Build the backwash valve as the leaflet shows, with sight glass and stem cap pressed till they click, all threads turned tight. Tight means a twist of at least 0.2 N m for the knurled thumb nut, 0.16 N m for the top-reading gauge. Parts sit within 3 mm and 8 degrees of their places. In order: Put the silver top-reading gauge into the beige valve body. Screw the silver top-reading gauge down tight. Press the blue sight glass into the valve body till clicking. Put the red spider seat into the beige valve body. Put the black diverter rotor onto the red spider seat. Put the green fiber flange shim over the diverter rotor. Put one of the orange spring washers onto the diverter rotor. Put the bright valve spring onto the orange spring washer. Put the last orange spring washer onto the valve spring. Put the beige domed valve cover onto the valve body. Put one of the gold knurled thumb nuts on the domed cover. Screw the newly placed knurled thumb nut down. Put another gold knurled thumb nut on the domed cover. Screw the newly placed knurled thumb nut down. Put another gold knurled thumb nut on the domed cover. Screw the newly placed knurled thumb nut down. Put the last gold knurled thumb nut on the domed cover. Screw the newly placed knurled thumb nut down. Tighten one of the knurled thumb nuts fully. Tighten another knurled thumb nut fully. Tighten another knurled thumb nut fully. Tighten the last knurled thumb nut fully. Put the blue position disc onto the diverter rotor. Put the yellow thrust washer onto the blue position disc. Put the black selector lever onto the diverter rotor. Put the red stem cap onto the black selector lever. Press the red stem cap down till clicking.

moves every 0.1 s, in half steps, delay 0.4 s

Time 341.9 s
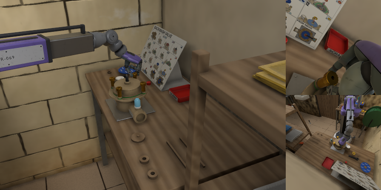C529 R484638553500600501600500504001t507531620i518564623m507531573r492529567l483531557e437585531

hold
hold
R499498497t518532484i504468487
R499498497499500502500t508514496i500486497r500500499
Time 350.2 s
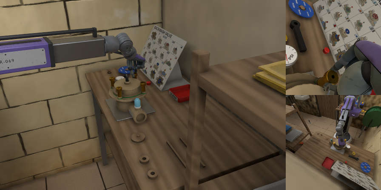C529 R483638552499600500554500584003t511532621i516566623m507533579r492529571l484530561e450585514

R499496497498526499500
R492496503500508500500t514534479i508461480m500500497r500500496l500500499
Rt507521489i508465480m500500498r500500496l500500499
Rt506514494i506472486m500500498r500500496l500500499
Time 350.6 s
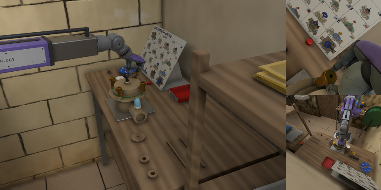C529 R485638551500600500583500556000t509536619i516561622m507532574r492528568l484531558e443585518

Rt506510497i505476489
Rt505500501i503485494m500500502r500500501l500500502
Rt504482506i500503500m500501509r500501507l501499507
Rt503470508i498516502m500502514r499502512l499501514
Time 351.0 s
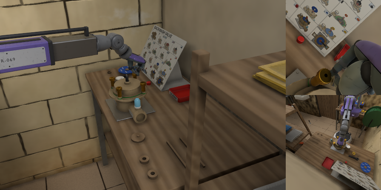C529 R486637550500600500585500552000t512553614i517556621m507533571r492529564l483531556e443585518

R485500509499496502500t504467508i498518502
R485504504499496502500t507462508i498516501r499502506
R485508504499492502500t511461508i500506500r500501503
R490506507500470500500t510477503m499501503l500501502
R496498505500448500500t501500500i500498500m499501502
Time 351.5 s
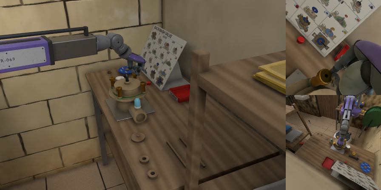C529 R486637551501600500585499552000t509549614i516565622m507534575r492530574l483530565e443584519

R497496501502456501500t498510499i500499500
Rt497511499
hold
hold
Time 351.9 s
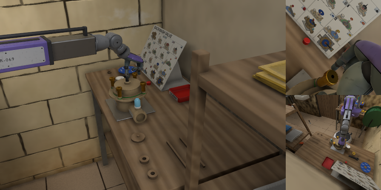C529 R483638552500600500577500564031t518509623i515575623m506536585r491531578l482532570e444585517

hold
hold
hold
Rt500497500i500498500
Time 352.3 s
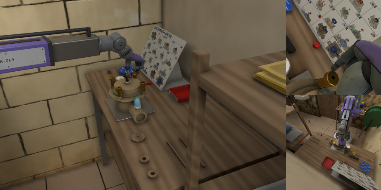C529 R483637553499600500568500574020t515520622i515574623m506536586r491531578l482532570e446585516

Rt500501500i500495500
Rt500504500i500491500
Rt500509500i501490499
Rt500511500i500495499
Rt500511500i500501500
Rt500500499i500498500r500500499
Rt501514495i502481496m500499498r500499497l501500498
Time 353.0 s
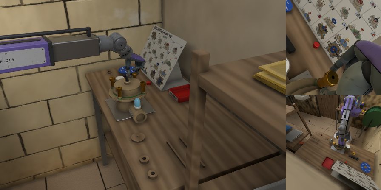C529 R483637553499600500568500574015t515522622i515568623m506536586r491531578l482532570e446585516

Rt503528486i506464487m501498496r500499496l502499496
Rt505538479i509456479m501498496r500499496
Rm501498496r500499496l502499496
Rt505540477i509455476m500498496r500499496l501499496
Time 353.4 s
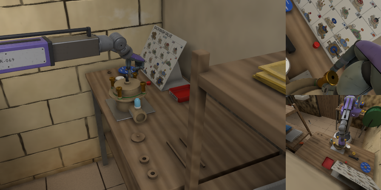C529 R483637552499600500568500574008t515529622i515567623m506536586r491531578l482532570e446585516

R499498497500508500500m500498496r500499496
R500498496500532500500m500499496r500499496l501499496
R500498496500552500500m500499496r500499496l501500496
R500498496498560499500m500499496r500499496
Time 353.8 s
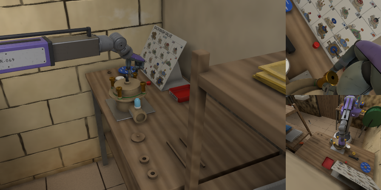C529 R483637553499600500568500574004t516530621i515564623m507534582r492530574l483531565e446585516

R503498493498562499500t509539477m500499496r500499496l500500498
R502498490498564499500m500499496r500500496l500500498
R503498488498554499500t514539477r500500496
R503498488498532499500t516539477m500500497l500501499
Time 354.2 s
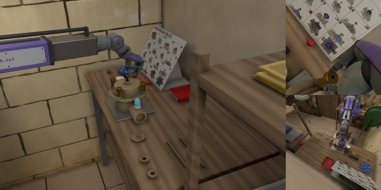C529 R483638553499600501583500555003t511531621i517564623m507532577r492529570l484530560e441585520

R501496487
Rt519540477i506457477m500501498r500500497
hold
Rt517535482i504461481
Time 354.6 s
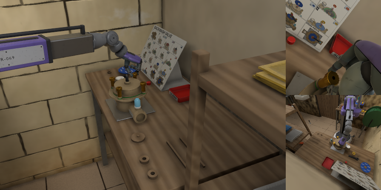C529 R483638553500600501598500520001t506531620i519563623m507531573r492528566l483530557e437585527

Rt507516495i500483495r500501500
R501498489t499500500i500499500m500499501r500500501
Ri500501500
Rt498500499
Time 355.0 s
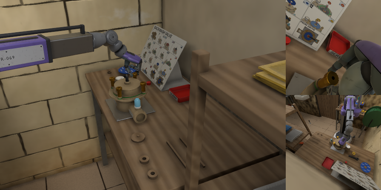C529 R483637553500600501598500518002t507531621i519563623m507532570r492528564l483531556e437585527

Rt499499500i501500500
Rt499497500i500501500
Rt501493500i500506500m500501503r500500502l500500502
Rt505491501i499511500m500502509r499501506l500499505
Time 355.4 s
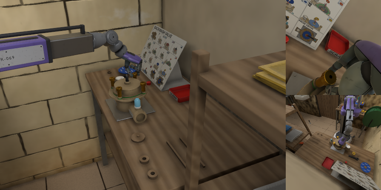C529 R484637551500600500599500517003t507530621i519566623m507531571r492528565l483531557e437585527

Rt506493501i497510500l500501509
Rt506497501i497505500m500503509r500500505l500500506
Ri498500499m499503507r500501503
Rt502500500i498497499m499503506r500501503l500500502
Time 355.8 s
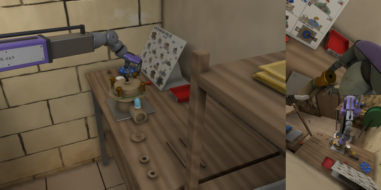C529 R484637551500600500599500517009t507526621i519569623m507532573r492528567l483531558e437585527

Ri499497500r500501503l500501503
Rt501500500m500501502r500501503
Rr500501503l500501502
Rl500501504
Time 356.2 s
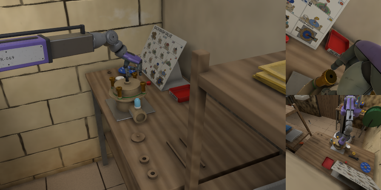C529 R484638552500600500599500517019t514521622i516576623m506535584r492529573l483531565e437585527

hold
R499496497
R500486496500498500500
R502472490500494500500
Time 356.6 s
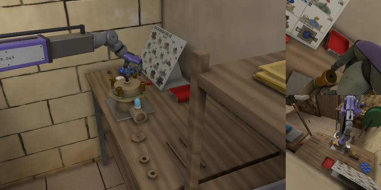C529 R484637552500600500598500517019t515521622i515573623m506536586r492531578l482532569e437585527

R512460470500474500500
R520454447502450501500
R528458425502428501500
R532470416502416501500
R534488412501414498500
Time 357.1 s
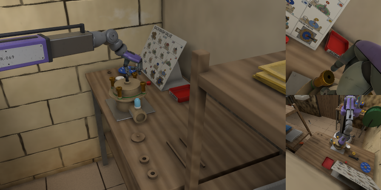C529 R484634551500600500598500521019t515521622i515573623m506536587r492531578l482532570e439581524

R533504414503416499500
R526524435502436501500
R516542461500462500500
R506548483500482500500
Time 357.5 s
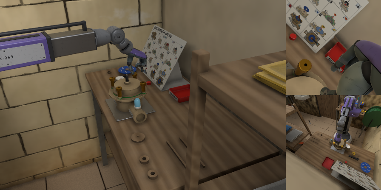C529 R490627536499600500575501566019t515521622i515573623m506536587r492531578l482532570e451576501

R499540493
R499522497
R499508497
hold
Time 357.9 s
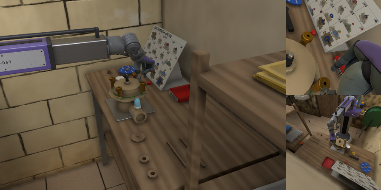C529 R494633525500600500545500589019t515521622i515573623m506536587r492531578l482532570e462582489

hold
hold
R497496501t500502500i500492499
Rt500506500i500490499
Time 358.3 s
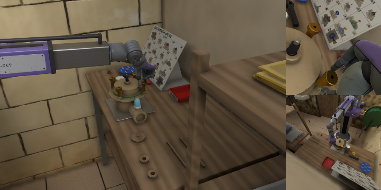C529 R494638525500600500544500590019t515521622i515573623m506536587r492531578l482532570e462585489

Rt500509500
R498498499500504500500t500511500i500499500
R498498499500524500500t500502499i500498500
R498498499500546500500t502515494i503482496m500499497r500499497l500500498
R498498499500558500500t504528486i506468488m500498496r500499496l501499496
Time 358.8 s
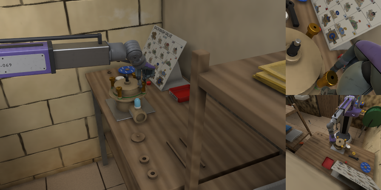C529 R494637525500600500544500590010t515526622i515566623m506536587r492531578l482532570e462585489

R498498499500562500500t505534482i507462483m500498496r500499496
R498498499498562499500t506533483i507464484m500498496r500499496l502499496
R496498498498562499500t507536482i507462483m500498496r500499496l501500496
R497498497498562499500m500499496r500499496l501500496
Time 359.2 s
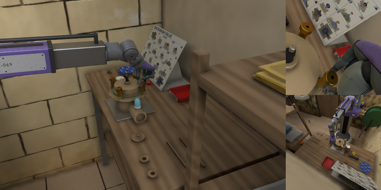C529 R494638525499600500566500575006t514529621i516564623m506536584r492530576l482532568e456585492

R497498497500562500500t509535482i507462483m501499496r500499496l501499496
R499498497500562500500t511535482m501499496r500499496l501500496
R499498497498562499500m500499496r500499496
R497498497498562499500t512535482m500499496r500499496l500500498
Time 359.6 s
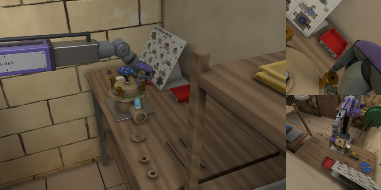C529 R494638525499600500591501541004t511530621i517564623m506533580r492529572l483531563e448585499

R497498497498560499500t513536482m500499496r500500496l500500498
R497498497498540499500
Rt514536482m500500497r500500497
Rt515536481r500500497
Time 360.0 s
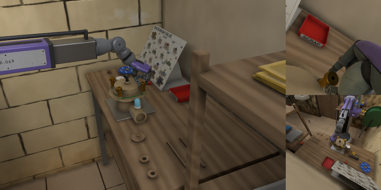C529 R494638525500600501600500499003t510530621i517563623m507532575r492528568l484531559e445585508

hold
Rt516536481m500501499
Rt509520493i502480494r500500499
Rt499500500i500499500m500500501r500500501
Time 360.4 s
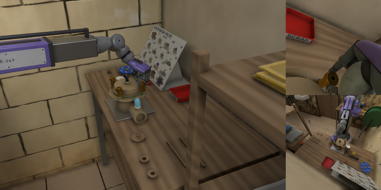C529 R494638525501600500598499482003t509530621i517563623m507532571r492528565l484531557e445585513

Rt499500500i500501500m500499501
Rt500499500
R497498497499498502500
Rt501499500i499500500r500500499
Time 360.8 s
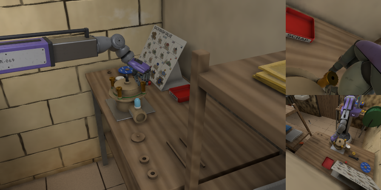C529 R494637525500600500598500482004t509529621i517564623m507533570r492528565l484531557e445585513

R498498499500480500500t501495499i500504500m500500501r499500500l500500501
R498498499502448501500t503493500i499508500m500502508r500500503l500499505
R498498499502420501500t504493501i499511500r499503507l499500508
R499498497503408499500t504496501i499506499m499502509r499502507l499500506
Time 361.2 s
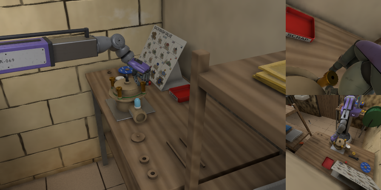C529 R494637525500600500599500483006t509528621i517566623m507532571r492528566l484531557e445585513

R499498497501406498500t503499501i499501500m499503508l499502508
R499496497501406498500m499503507r500501504
R501496498503426499500m500501503r500501503l500501506
R501496498504460500500i500499500m500501502r500501503
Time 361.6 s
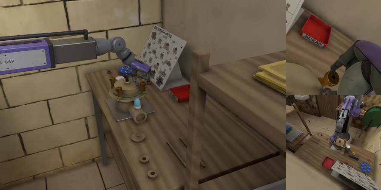C529 R494638525499600500596501529019t513521621i516576623m507534579r492530572l482530563e446585502

R499498497502488501500l500501502
Rl500501501
Rm500500501l500501501
Rt501501500i500492499
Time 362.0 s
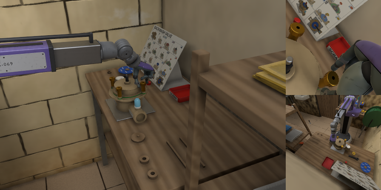C529 R494637525500600500570500571019t514521622i515575623m506536585r491531577l482532569e454585493

Rt500505500i500489499
Rt500508500i500491499
Rt500511500i500495500
Rt500503500i500501500
Rt501510496i502488497m500500498r500499498l501500499
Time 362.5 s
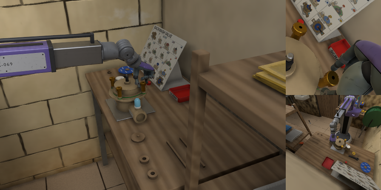C529 R494637525500600500570500572017t515521622i515570623m506536587r491531578l482532570e454585493

Rt503525488i505470490m500498496r500499496l501499497
Rt506538478i509456479m500498496l502499496
R499496497500504500500m500498496r500499496l502499496
R500496496500524500500t504532485i505464485m500498496r500499496l502500496
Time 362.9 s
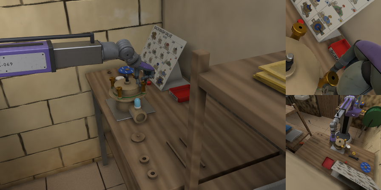C529 R494638525500600500570500572007t515529621i516566623m506536586r491531578l482532570e454585493

R503498495500546500500t504531485i506465485m501498496r500499496l501499496
R503498495500560500500t506534482i507461482m501499496r500499496l501499496
R502498492500564500500t508538478i507457478m500499496r500499496l501499496
R499498493498564499500t509535481i507461482m500499496r500499496l501500496
R500498491498560499500t511538478i507458478m500499496r500499496
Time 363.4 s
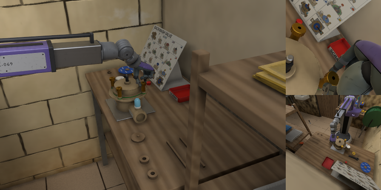C529 R494638525500600500577500564004t514530621i517564623m506533581r492530573l483531564e451585495

R500496491498540499500t513537479m500499496r500499496l500500498
Rt515537479r500500496l500501499
Rt517538478m500500497
hold
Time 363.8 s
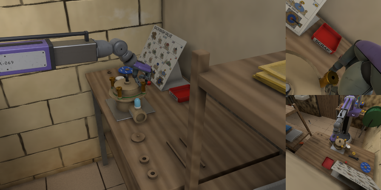C529 R494638525500600500597500526002t509531620i517564623m507532576r492529569l484530559e446585503

Rt518538478i506459479m500501498r500500497
Rt510521492i501477492m500501500r500500499
Rt499500500i500499500m500500501r500500501
Rt499500500i501500500r500500501
